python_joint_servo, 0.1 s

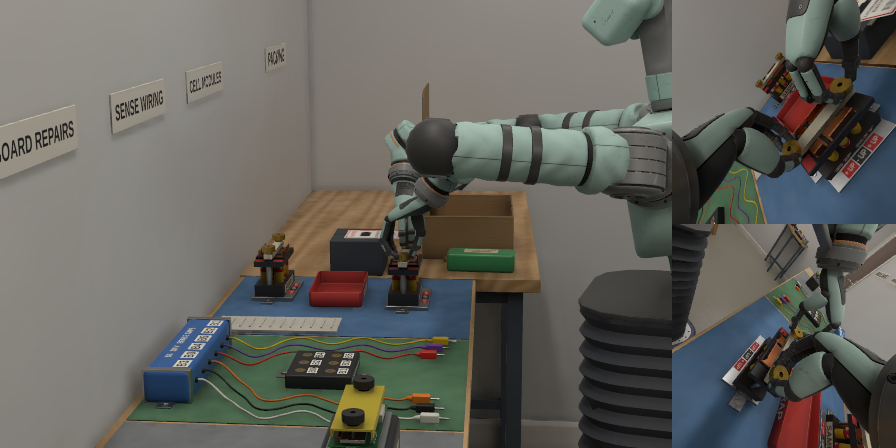R joints 87 39 -65 75 134 -82 -30, 542 -15 104, 0 -1 -100, -21 98 -1, 16, tips 13 26 104, 20 54 104, 6 56 105. L joints 99 53 -85 117 83 -97 128, 514 89 106, 0 0 -100, -99 -11 0, 16, tips 16 -27 103, 20 -56 105, 3 -54 104. Torso joints 187. Base. Camera -157 1972 588, 39 -90 -21, -92 -39 -2
right.servo_j([1.518, 0.673, -1.128, 1.314, 2.341, -1.425, -0.530])
right.gripper.move(0.016)
right.move_thumb(0.013, 0.026, 0.104)
right.move_index(0.020, 0.054, 0.104)
right.move_middle(0.006, 0.056, 0.105)
left.servo_j([1.721, 0.917, -1.487, 2.047, 1.455, -1.693, 2.241])
left.gripper.move(0.016)
left.move_thumb(0.016, -0.027, 0.103)
left.move_index(0.020, -0.056, 0.105)
left.move_middle(0.003, -0.054, 0.104)
torso.move(0.187)
base.move(0.000, 0.000, 0.000)

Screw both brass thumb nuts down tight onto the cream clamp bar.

right.servo_j([1.544, 0.792, -1.240, 1.540, 2.024, -1.077, -0.081])
right.gripper.move(0.001)
right.move_thumb(0.015, 0.049, 0.095)
right.move_index(0.019, 0.050, 0.103)
right.move_middle(0.005, 0.043, 0.100)
left.servo_j([1.603, 1.022, -1.389, 2.058, 1.321, -1.347, 1.631])
left.gripper.move(0.000)
left.move_thumb(0.015, -0.046, 0.096)
left.move_index(0.018, -0.045, 0.102)
left.move_middle(0.005, -0.045, 0.101)
